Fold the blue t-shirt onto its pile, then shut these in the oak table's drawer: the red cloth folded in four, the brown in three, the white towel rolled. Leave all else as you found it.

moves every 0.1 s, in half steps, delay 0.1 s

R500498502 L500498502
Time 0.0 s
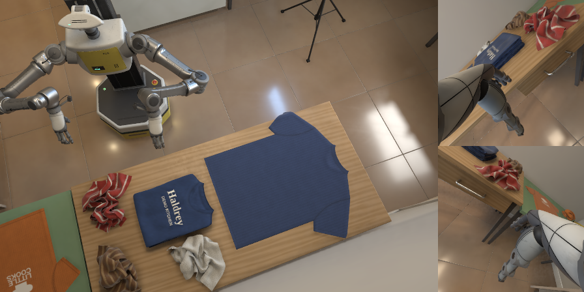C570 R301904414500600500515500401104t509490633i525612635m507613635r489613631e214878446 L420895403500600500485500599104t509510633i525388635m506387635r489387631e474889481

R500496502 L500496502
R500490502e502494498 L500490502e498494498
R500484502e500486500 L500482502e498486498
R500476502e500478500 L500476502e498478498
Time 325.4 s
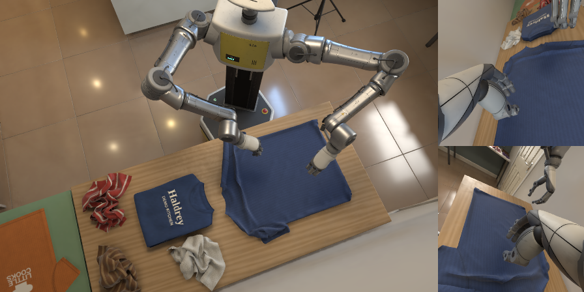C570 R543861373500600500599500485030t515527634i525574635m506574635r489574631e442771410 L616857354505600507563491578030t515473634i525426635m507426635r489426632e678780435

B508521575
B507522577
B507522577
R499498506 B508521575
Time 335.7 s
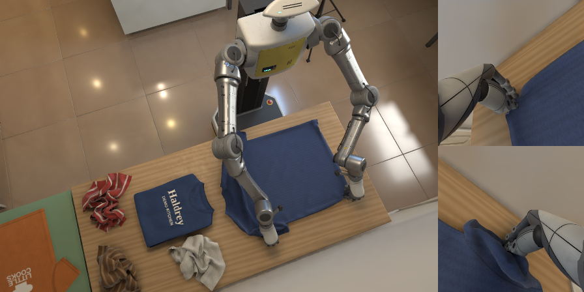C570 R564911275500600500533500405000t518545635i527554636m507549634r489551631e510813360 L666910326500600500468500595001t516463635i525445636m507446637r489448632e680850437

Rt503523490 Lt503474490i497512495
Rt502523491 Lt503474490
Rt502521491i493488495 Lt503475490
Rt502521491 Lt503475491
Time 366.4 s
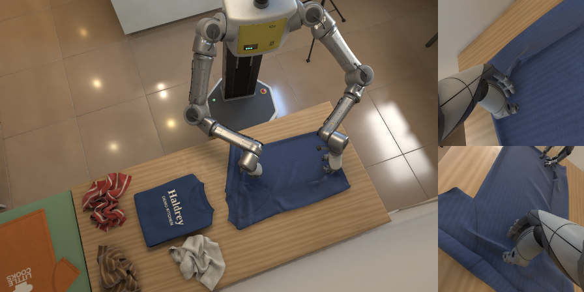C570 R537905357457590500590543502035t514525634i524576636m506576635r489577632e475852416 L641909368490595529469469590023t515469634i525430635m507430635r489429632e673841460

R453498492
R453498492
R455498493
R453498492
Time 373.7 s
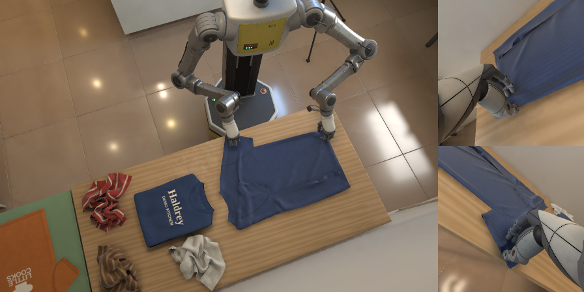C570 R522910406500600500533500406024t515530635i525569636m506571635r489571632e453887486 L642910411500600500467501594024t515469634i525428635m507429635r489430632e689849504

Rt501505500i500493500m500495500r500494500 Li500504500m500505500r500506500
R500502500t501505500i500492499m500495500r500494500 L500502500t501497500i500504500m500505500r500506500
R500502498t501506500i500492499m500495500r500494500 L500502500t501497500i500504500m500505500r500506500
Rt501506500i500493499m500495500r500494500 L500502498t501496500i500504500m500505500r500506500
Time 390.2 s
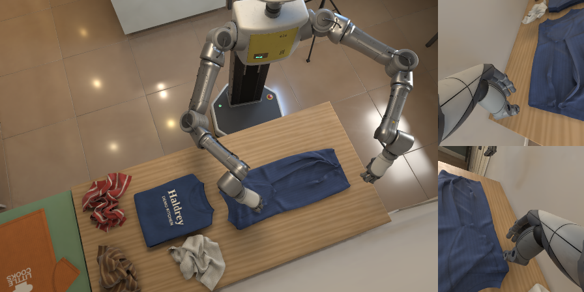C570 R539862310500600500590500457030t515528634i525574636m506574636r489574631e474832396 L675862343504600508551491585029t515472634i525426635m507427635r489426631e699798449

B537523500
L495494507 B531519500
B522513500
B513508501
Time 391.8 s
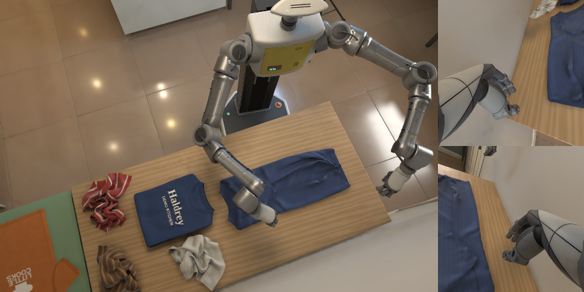C570 R552861296500600500590500457030t515528634i524574636m506574636r489574631e489832379 L688862330504600507551492586029t515472634i525426635m507427635r489426631e715797433

R500502536500492500500 L436532551487488505500t500498500i500501500r500501500
R500502536500492500500t500499500 L434530550487488505500t500497499i500501500m500501500r500501500
R500504534500492500500 L436534549487488505500t500492498i499504499m500503499
R500504530500492500500 L436536545487488505500t500501500i500501500m500499500
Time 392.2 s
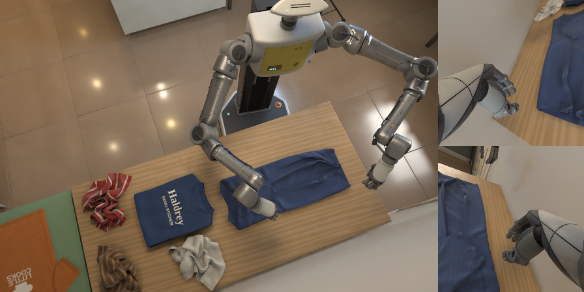C570 R553862303500600500593500463031t515527634i524574636m506575636r489575631e485834382 L674869339501600498543501590023t516468634i525429635m507429635r489428631e720801442

R502504530500492498500 L436536545489488505500m500500501
R502504532502492498500 L436534547489488505500
R500504534502492500500 L436534547487488505500m500501500
R498504534500492500500 L436534547487488505500
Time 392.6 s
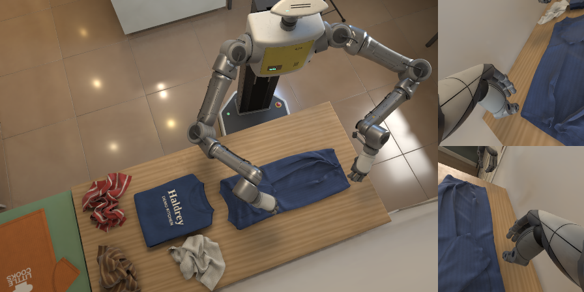C570 R553864310500600500595500469031t515527634i524574636m506575636r489575631e482837384 L660876349499599489534511594023t515469634i525430635m507429636r489429631e721812448

R500504532500492500500 L436536547487488505500
R502502532502492500500 L434536545487488505500
R502504532502490500500 L436536545487488505500
R500504532500490500500 L438536545488488503500
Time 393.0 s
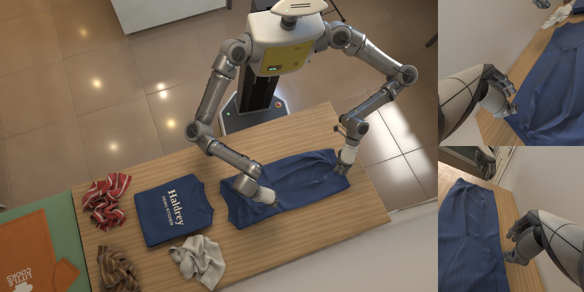C570 R553865317500600500597500475031t515527634i524574636m506575636r489575631e479839387 L646883358497598479525521595023t515469634i525430635m507429635r489429631e718831454

R500504532500492500500 L438536545490486503500e460588517
R500504534500492498500 L436536547490486503500e455586519
R500504534502492498500 L436536547488488503500e449586522
R502502532502492500500 L441536541488490503500
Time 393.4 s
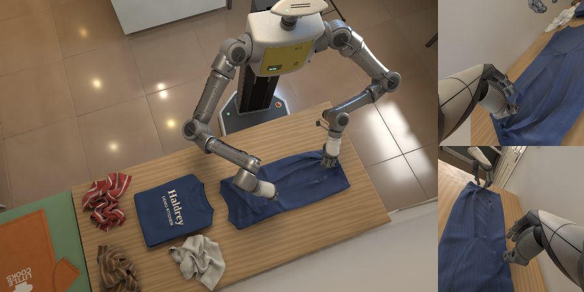C570 R554866324500600500598500482031t515527634i524574636m506575636r489575631e476841390 L632891367496595470514530594023t515469634i525430635m507429635r489429631e710850459

R509504529500492500500 L463544526494494501500
R513504526500492500500 L487550510
R517504524500490500500 L500552502
R517504524500490500500 L504548498e489514511
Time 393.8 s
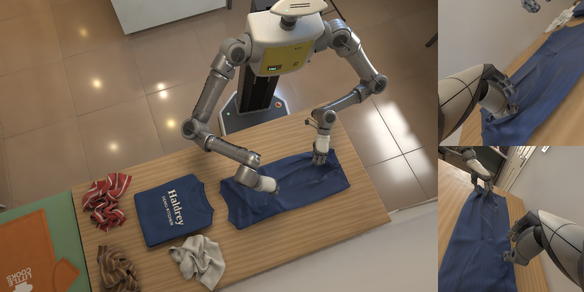C570 R556867329500600500599500488031t515527634i524574636m506575636r489575631e475843391 L626901372497594466510534593023t515469634i525430635m507429635r489429631e702863464

R517504524502492500500 L506530487e493504495
R517502522502494500500 L507508473e496496481
R518502520500494500500 L508498465e497492473
R518502518500494500500 L510498463e497492473
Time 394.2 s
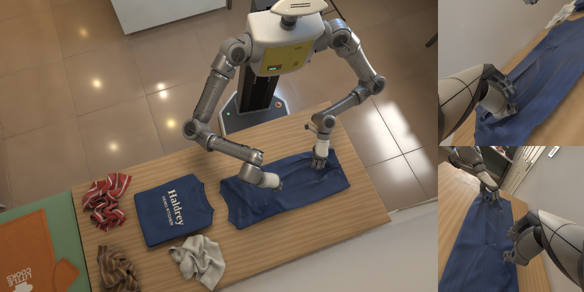C570 R560868334500600500600500494031t515527634i524574636m506575636r489575631e476844391 L627906367497594466510534594023t515469634i525430635m507429635r489429631e700865464

R518502520500494500500 L510498463e497492473
R517502522500494500500 L510494465e499492474
R521502525500492500500 L507476477e505486476
R525504527500492500500 L503456488e511478479
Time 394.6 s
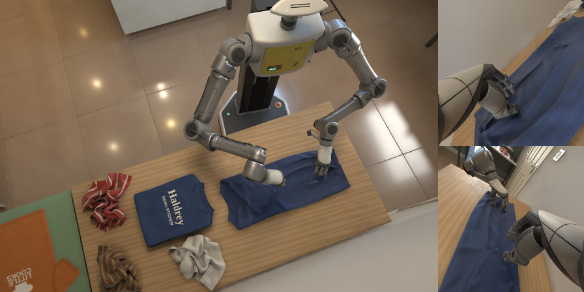C570 R564869338500600500600500498031t515527634i524574636m506575636r489575631e477845391 L629905359497594466511534594023t515469634i525430635m507429635r489429631e700863459

R527504529500492500500 L503446494e513474479
R529504530500492498500t500499500i500502500m500501500r500501500 L507450495t500502500i500497500m500498500r500497500e517470480
R547506532500492498500 L521462490502512498500t499505500i500495500m500495500r500495500
R564508534500492500500 L540478487507524495500i500495500
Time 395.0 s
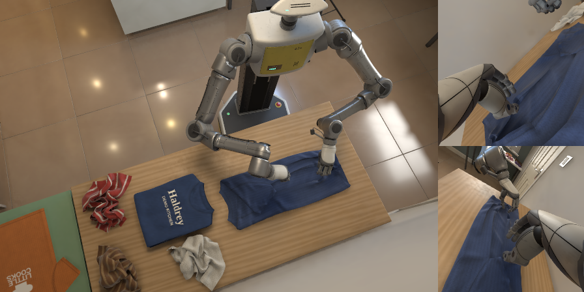C570 R570870344500600500600500505032t515526634i525575636m506575636r489576631e480847391 L630895357496594466512534593026t515470634i525428635m507428635r489428631e703857455

R574508535500494500500 L550484486509530493500
R574510537500496500500 L552484486509532495500
R572510539500494500500 L548482488509530495500
R570508537500494500500 L548484488509530495500
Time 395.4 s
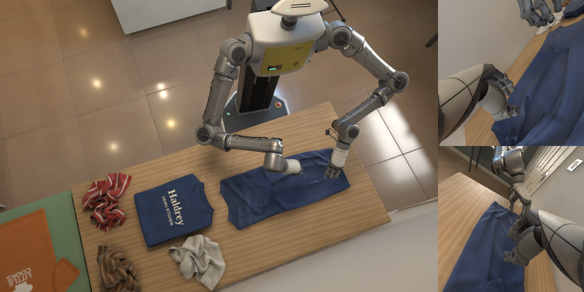C570 R586873352500600501600500509034t515526634i525576636m506576636r489576631e489850389 L641892354494596473534527590033t515474634i525424635m507425635r489424631e713841452

R570508535498494498500 L548484486509530495500
R572510537498494498500 L548484486509530493500
R572510537500494500500 L548484486511530493500
R568508534 L546482487511530495500
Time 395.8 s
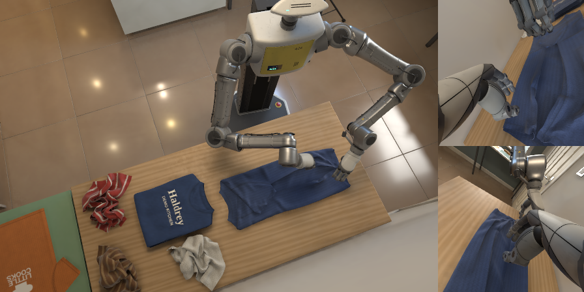C570 R605876360499600500599501515034t515526634i525576636m506576636r489576631e505853387 L653889350494598482557518580033t515474634i525424635m507424635r489424631e720814446

R559506531500496498500 L540484489509526495500
R547506528498496498500 L527490493508522497500
R543506525498496498500 L521490492506520497500
R540504521 L519494492504516497500e404352392
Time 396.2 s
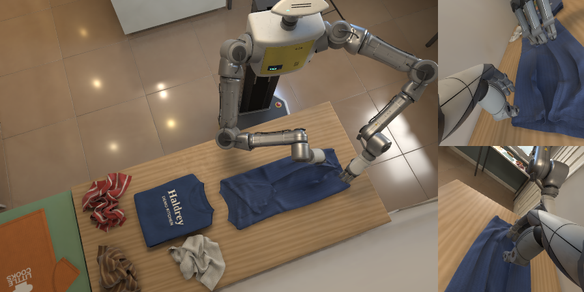C570 R616878366500600500599500517034t515526634i525576636m506576636r489576631e512854386 L659888349493599488570513570033t515474634i525424635m507424635r489424631e717795437

R536504520500496500500 L529484489505514495500e386368396
R536504520 L536476486503514492500e423426436
R542504523500496498500 L531480490505516493500e476488479
R555506529498496498500 L535490496509522493500e501524492
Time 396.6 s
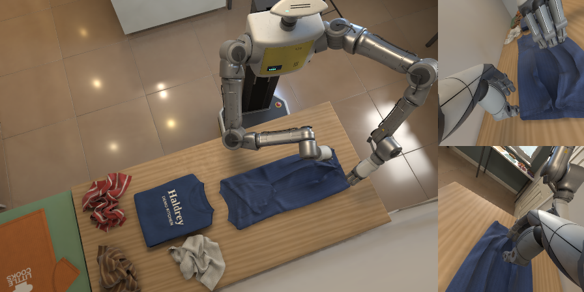C570 R624879370500600501598500519034t515526634i525576636m506576636r489576631e521854386 L666884345495599490578510562034t515474634i525424635m507424635r489424631e701770421

R566508534498496500500 L545492495511528493500e496530485
R572508535500494500500e557482495 L545492491511530493500e486532478
R563508532e549478492 L539492491511528493500e485532476
R532504520500498498500e529488497 L521494496506516497500
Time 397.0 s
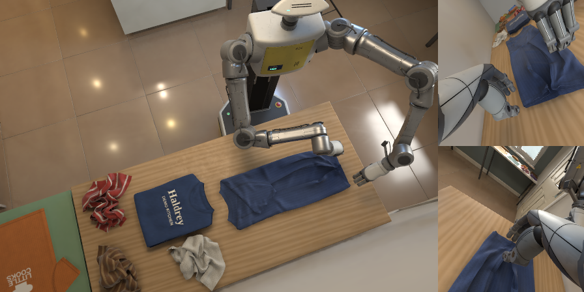C570 R640881377499600501597501523034t515526634i525576636m506576636r489576631e532853387 L676882344499600498589502545034t515474634i525424635m507424635r489424631e701774419

R507498509 L504496500502506498500
hold
hold
hold
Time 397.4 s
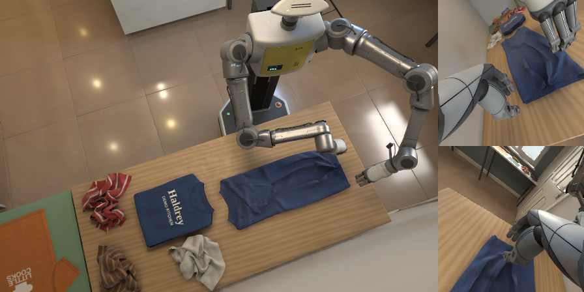C570 R642881378500600501597500524034t515526634i525576636m506576636r489576631e535851386 L678881343500600500592500540034t515474634i525424635m507424635r489424631e699776417

hold
R500500500 L498500502
hold
R498498500 L496498502
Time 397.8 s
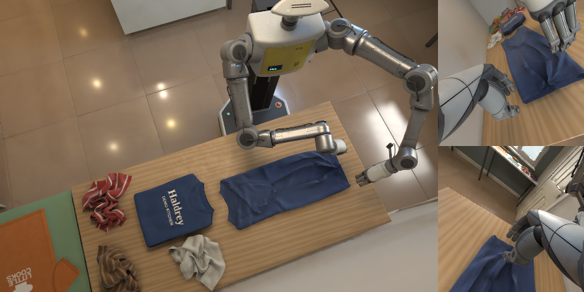C570 R643882378500600501597500524034t515526634i525576636m506576636r489576631e536851386 L678882343500600500592500540034t515474634i525424635m507424635r489424631e699776417

hold
L498498502
hold
R505514505498498500500 L488514501500502500500e499528492
R519538510498494500500 L474538501500504500500e503554490
